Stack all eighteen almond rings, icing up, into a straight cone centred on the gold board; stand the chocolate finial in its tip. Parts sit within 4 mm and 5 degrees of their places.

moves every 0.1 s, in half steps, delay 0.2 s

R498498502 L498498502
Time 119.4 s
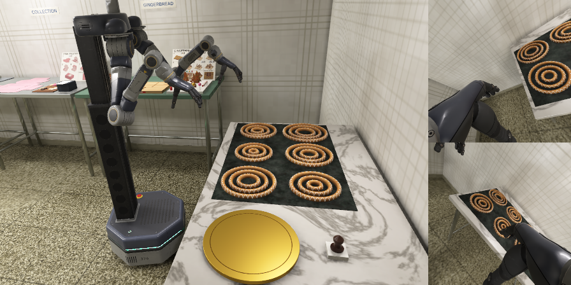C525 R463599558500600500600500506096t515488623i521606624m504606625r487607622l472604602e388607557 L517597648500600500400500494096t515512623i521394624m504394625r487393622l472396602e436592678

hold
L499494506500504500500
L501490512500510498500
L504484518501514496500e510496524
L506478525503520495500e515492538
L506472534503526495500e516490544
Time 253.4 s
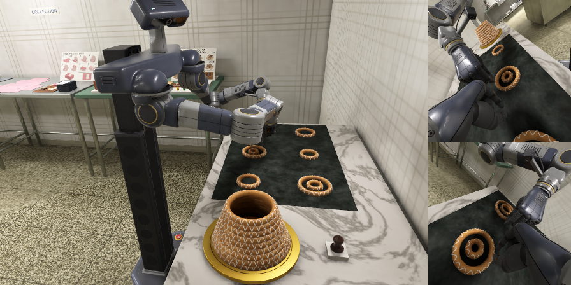C525 R547641542500600500506500600005t515533624i516561625m507543573r490540564l478539558e517580446 L548641571500600500505500600004t515467624i516439626m506456572r490459563l478460556e490618628

R504504598500492498500e512508598 L496504597500492500500r500500502
R503508596500492498500e505510601 L495508595502492500500r500501501l500501501
R504512591502492500500e496514601 L494512592502492500500r500501501
R503516584502492500500e489516597 L494516583502494500500
R503518565t500501500 L496518564502496500500l501500501
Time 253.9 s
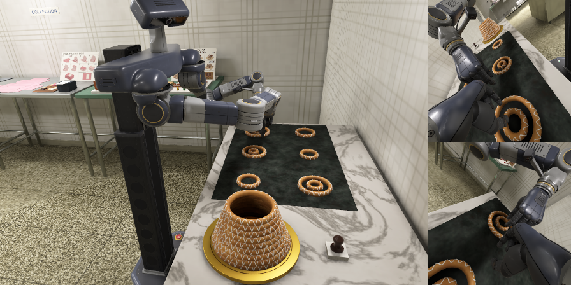C525 R548641567500600499499501600014t515526624i515567626m507543574r490540566l478539559e521581471 L548641596500600500498500600013t515473624i515434626m506456574r490459566l478460558e481616633

R500516545502498498500 L498516546
R499512523 L499510525500498500500
R498506509 L498504509
hold
L498498498502500500500
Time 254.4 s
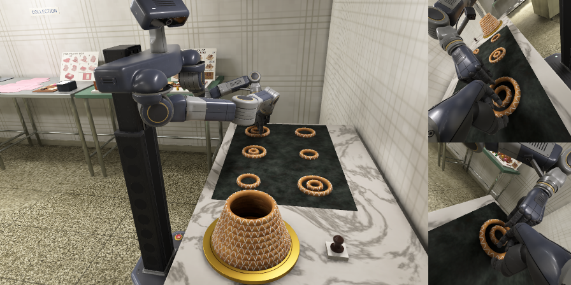C525 R549646584500600500494500600013t515527624i515567626m507543574r490540566l478539559e518585489 L548645613500600499494501600013t515473624i515434626m506456574r490460566l479461560e477615634

hold
hold
R497512497t500505500i500495500 L496514501t500495500i501506500
R497526497 L497526503e495504497
R497526497i500494500 L496526501t500495500i501506500e495504497
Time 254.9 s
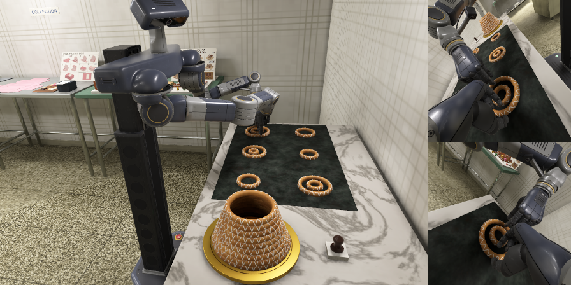C525 R549646584500600500494500600013t515527624i515567626m507543574r490540566l478539559e518585490 L548646613500600500494500600013t515473624i515434626m506456574r490460566l479460560e477615634

R498518498t500504500i501494500 L497518497t500496500i500506500
R498510498t500504500i501494500 L499510494t500496500i499500500
Rt500504500i500500499 L499504496t500496500i500500499
R497504497498498500500t500500499i500497499 Lt500498499i501505499
Rt500504499i501492498m500500499r500501499l501500499 Lt500494498i501509498m500500497r500500497l500500498
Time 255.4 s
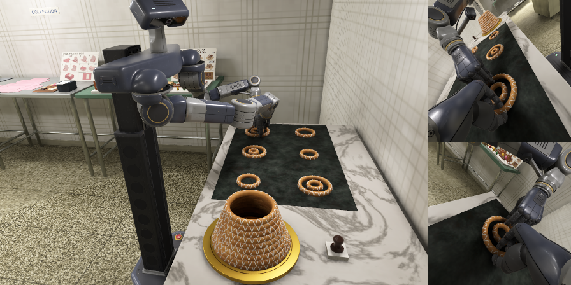C525 R549651584500600501495499600003t515533624i515560626m507543574r490540566l478539559e517588490 L547651613500600500494500600003t515467624i516441626m506456574r490460566l479460560e476616633

Rt501505498i502489497m500500497r500500497l501500497
Ri501491498 Lm500500497r500500497l501500497
Rm500500497r500500497l500500497 Lt501493498m500500497r500500497
Rt500506499m500500497r500500497 L498502500m500500497r500500497l501500498
Rm500500497r500500497l500501498 Lm500500497r500500497l500500498
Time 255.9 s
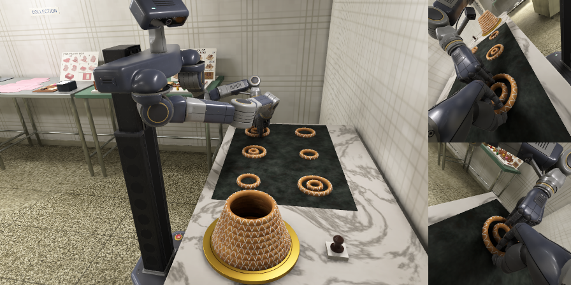C525 R549651584500600501494499600002t516534624i516559626m507543572r490540563l479539557e517588491 L548651612500600500494500600002t515467624i516443626m506456571r490460563l479460557e476616633

Rm500500497r500501498l500501498
Lt501494498m500500497r500499498l500499498
Rt500506498m500500498r500501498l500501499
hold
R497500497 L498500500
R497496497 L498496500t501493498r500499499
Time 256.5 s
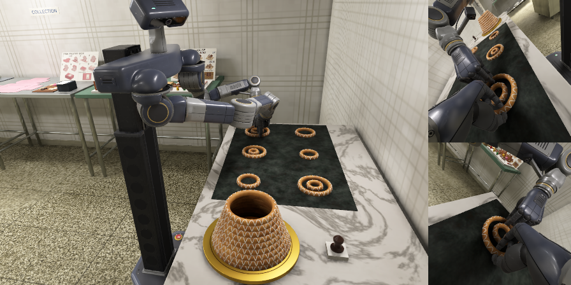C525 R549651584500600501494499600002t516534625i516558626m507544567r490541560l479540554e517588491 L548651612500600500494500600002t515467624i516443626m507456566r490460559l479460554e476616633

R497488497 L498488500
R497478495 L498478498
R496472484 L497472488
R497474470500502500500 L498472472
R499482443e515482441 L500480445500502500500
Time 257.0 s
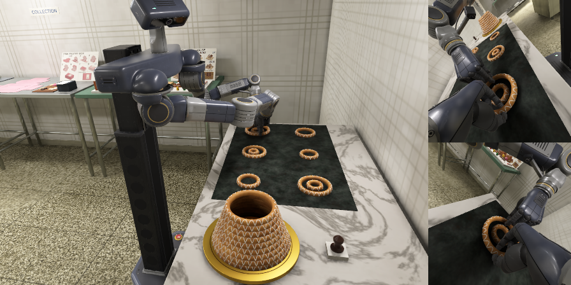C525 R549648584500600500494500600002t516534624i516559626m507544566r490541558l478541553e518587490 L548648612500600500494500600002t515466624i516442626m507456565r490459558l479459553e476616634

R498488418500502500500 L500488420500504500500e514510491
R498494400500504500500 L501494403500504500500e518512488
R496498392500504500500 L498498394500504500500e523516483
R493500389498504500500 L497500390500504500500e528518479
R491498389498504500500 L496498392500504500500e534516480
